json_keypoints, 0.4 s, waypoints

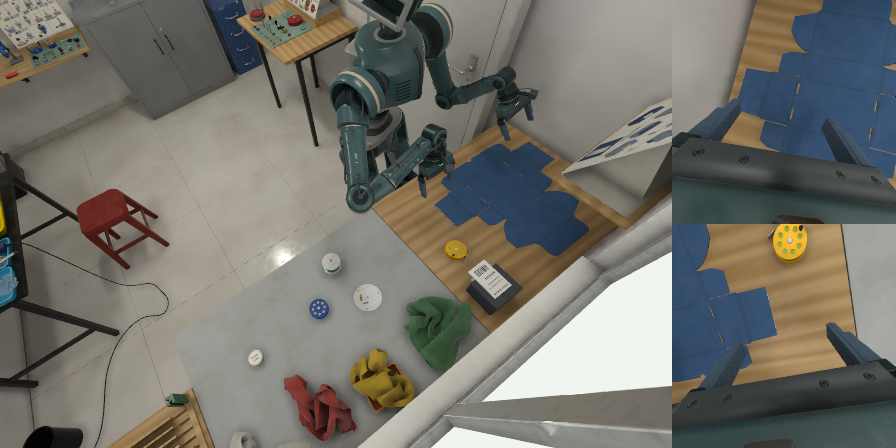R 364 -171 182, 26 -6 -96, -31 -95 -3, 109. L 472 236 189, 55 5 -83, -23 -95 -21, 110. Base. Camera 602 -867 1116, -40 33 -86, 77 63 -11
{"right": {"points": [332.2, -163.8, 297.8, 383.7, -109.4, 184.1, 344.0, -231.9, 180.5]}, "left": {"points": [405.9, 230.0, 288.7, 457.2, 174.3, 175.2, 487.4, 297.7, 202.8]}, "base": [0.0, 0.0, 0.000]}

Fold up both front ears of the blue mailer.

{"right": {"points": [332.1, -136.5, 277.2, 375.4, -102.2, 162.1, 348.5, -185.2, 160.3]}, "left": {"points": [410.2, 241.3, 272.2, 459.2, 205.1, 159.7, 481.0, 289.3, 177.1]}}
